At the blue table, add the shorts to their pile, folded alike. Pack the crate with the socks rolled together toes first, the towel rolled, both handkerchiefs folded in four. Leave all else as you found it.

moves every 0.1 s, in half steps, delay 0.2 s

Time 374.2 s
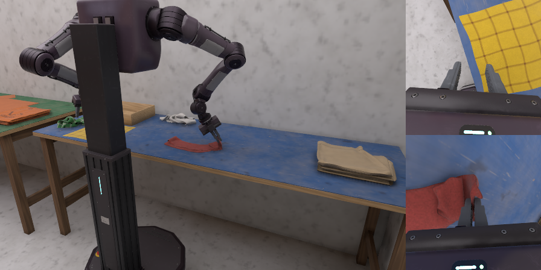C521 R522634593557581509580442512004e530526560 L333607614462588528571508570043e343526517

R477512499506500471500e431578502
R472518503505498478500e449580458
R485514496501500483500e472568427
R505504488500502487500e491538446
Re501510480
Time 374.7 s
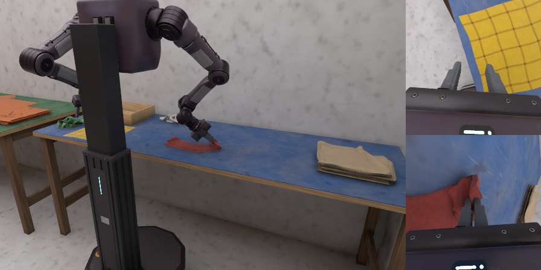C521 R516637594575564512564424510004e515546555 L333607614462588527571508570043e343526517

hold
hold
hold
hold
hold
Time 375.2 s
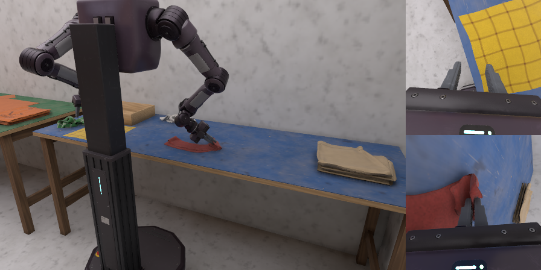C521 R517637593578561512561421509004e515547553 L333607614462588528571508570043e343526517

R501504498
hold
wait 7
R500502497500500500490
R497504497
R494506498500500497510
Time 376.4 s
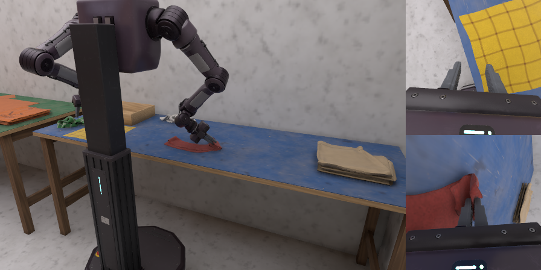C521 R517637593578561512561421509004e515547553 L333607614462588528571508570043e343526517

R494506498500500497505e496508492
R498502499501500498515e503504487
R503498500e507500488
R503496500500500500519e509498489
R497494497e507502485
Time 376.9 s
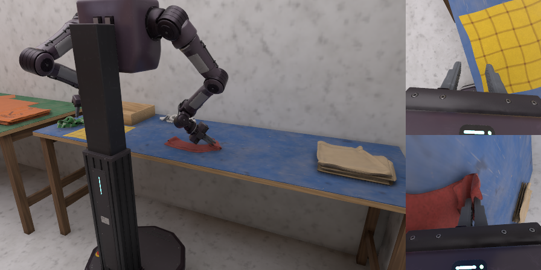C521 R516637592579560512560420509007e515548551 L333607614462588528571508570043e343526517

R487494497500500503513e505506481
R475496495499500507500e502508476
R468496495500500510503e502508473
R477494494497500516500e517496473
R488490498497500526503e536480472
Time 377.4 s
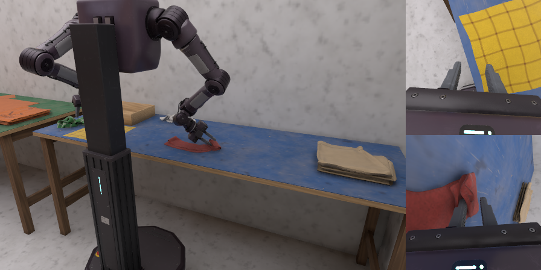C521 R513636592576563512563423510027e516549545 L333607614462588528571508570043e343526517

R496484499495500532500e542474468
R497480497493498533503e539472462
R497480497496500533500
R497482500496500533500
R500490500493500533500
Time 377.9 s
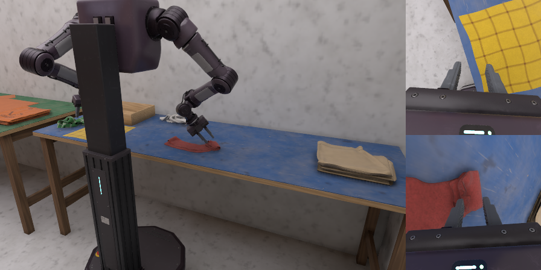C521 R510631591557582509581442513033e526543537 L333607614462588528571508570043e343526517

R503496500493500533505
R507500501496500533500
R510504500496500533500
R516504503495500535500
R520504504495500535505
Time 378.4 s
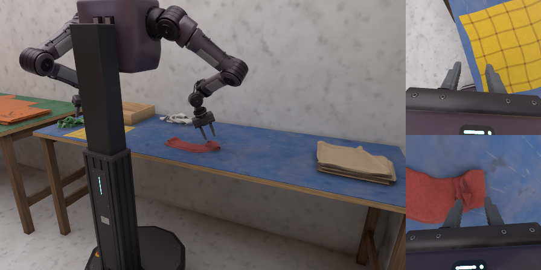C521 R511629591529596505594471515038e534534531 L333607614462588528571508570043e343526517

R525506505495500535500
R526508503495500532500
R523508501495500525500
R517506501498500519500
R509504502
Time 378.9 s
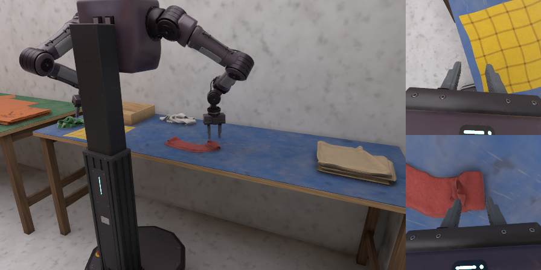C521 R517630593498600499599502516043e537529528 L333607614462588528571508570043e343526517

R503502500500502503500
hold
R498502499500500500500
R498504499
R500514500499496504500
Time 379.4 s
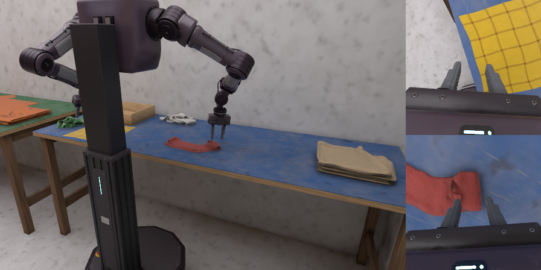C521 R519631593491600499598509515043e537529528 L333607614462588528571508570043e343526517

R500526500498494509500
R503534500497492513500
R503538500497490516500
R501534498
R498528499500498503500
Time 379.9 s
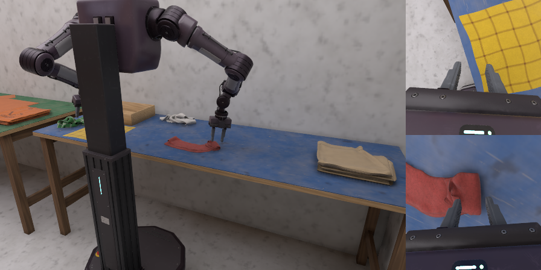C521 R519636593484599496597517520043e535532532 L333607614462588528571508570043e343526517

R498518499
R498510499
hold
hold
R497504497499500504495
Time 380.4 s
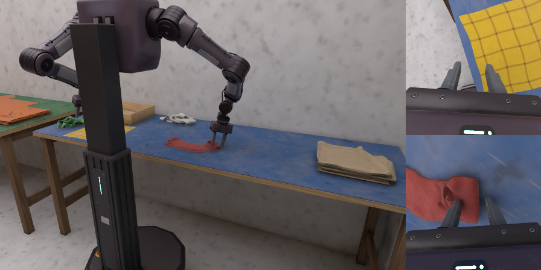C521 R519642593481598496596520522043e534534534 L333607614462588528571508570043e343526517

R493504496498500506500
R488504495497500510500
R485504496497500513500
R487504497497500513495
R485506496496500515500
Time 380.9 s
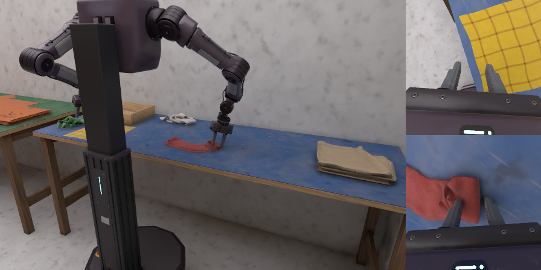C521 R519641593476597495594525522038e533534535 L333607614462588528571508570043e343526517

R490504497497500516495
R487506497497500516500
R488506498496500515495
R487506497496498515500
R491506498499498514495
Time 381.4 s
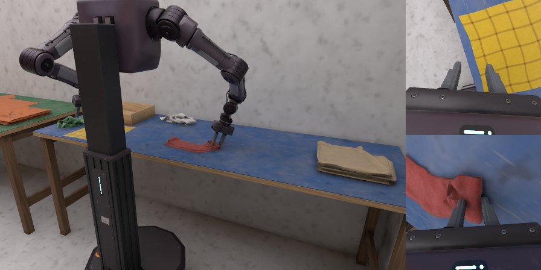C521 R517641592464593492591537521023e532535539 L333607614462588528571508570043e343526517

R488506498497500516500
R493506499496500515495
R491506498497500513500
R496504499499500507496
hold
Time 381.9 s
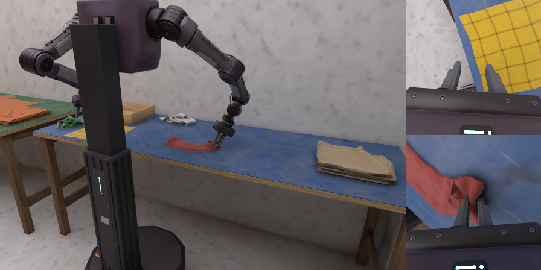C521 R516641592452587489585549520013e529536546 L333607614462588528571508570043e343526517

R498502499500500500497
hold
hold
hold
hold
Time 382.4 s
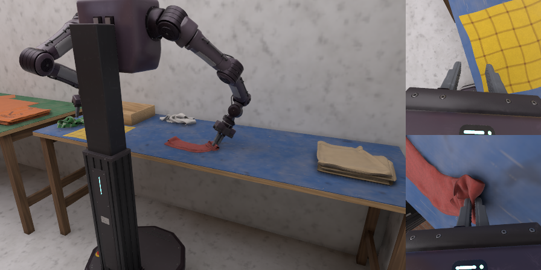C521 R515641592451586489584551520006e529537546 L333607614462588528571508570043e343526517

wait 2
R500504500e494510498
Re488518495
Re487518494
R498502499
R498500499501502493500e499506479
R498494499501504486500
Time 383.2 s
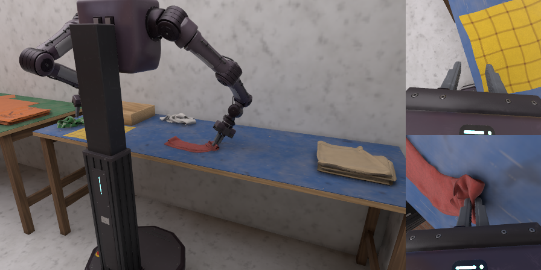C521 R515641592450586489584551519006e527540545 L333607614462588528571508570043e343526517

R497488497502504476500
R496486499503504471500
R496486499504506470500
R496488499503506468500
R494490501501506470500
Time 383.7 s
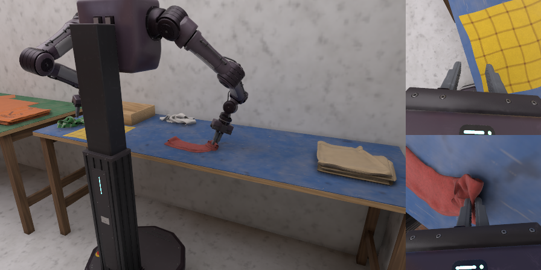C521 R515638592468594492593533517006e530539532 L333607614462588528571508570043e343526517

R492492501501506470500
R491492498500506469500
R491492498500506469500
R490494500500504469500
R490496500500504469500
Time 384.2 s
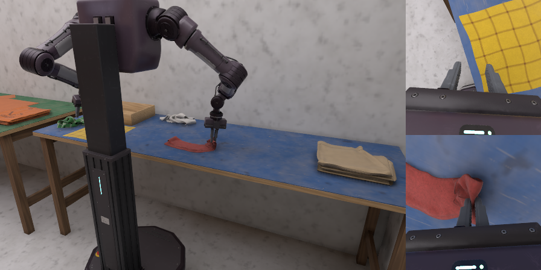C521 R513635592496600494599504511006e530539529 L333607614462588528571508570043e343526517

R490498500500506469500
R488500498498506467500
R490500500498504467500
R490502500500504469500
R490502500500504472500
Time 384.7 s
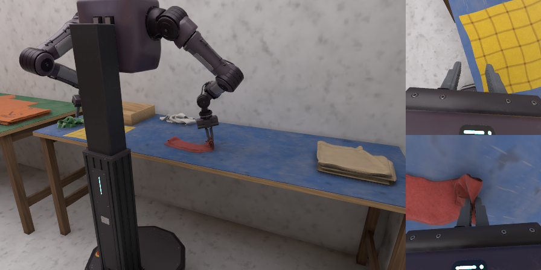C521 R511634592526596492597475507006e525544534 L333607614462588528571508570043e343526517

R489502504500502474500e434554498
R490504500499502473500e412570472
R492506491497504469500e420554478
R492504494498504467500e445530494
R490506497498504467500e468516507
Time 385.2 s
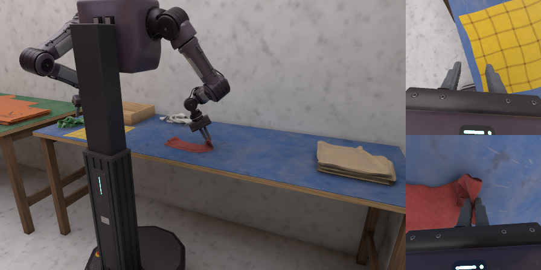C521 R508634592550586491587450504006e508557534 L333607614462588528571508570043e343526517

R490510497498504467500e480508518
R491510498501502467500e487504525
R493510499500502472500e488502527
R494506501501502480500e487502523
R497504497500500487500
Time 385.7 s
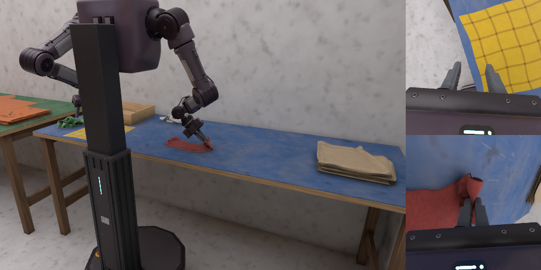C521 R506636591573567488568426502006e502559539 L333607614462588528571508570043e343526517

hold
hold
hold
R497504500500502500500
R493504499503506500500
